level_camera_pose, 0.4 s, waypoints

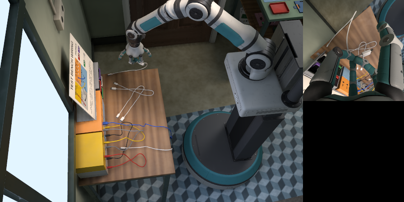R -100 1380 1061, -2 100 0, 12 1 -99, 0, tips 0 -7 136, 88 -29 145, 6 3 132, -5 4 137, -89 -29 146. Base. Camera 2360, 0 87 50, 100 0 0
R475845515498600500512501401000t500500500i500500500m500500500r500500500l500500500 B500500500

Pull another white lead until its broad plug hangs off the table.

R497864512493600502511503401000t500511491i500500501m493497496r508492492
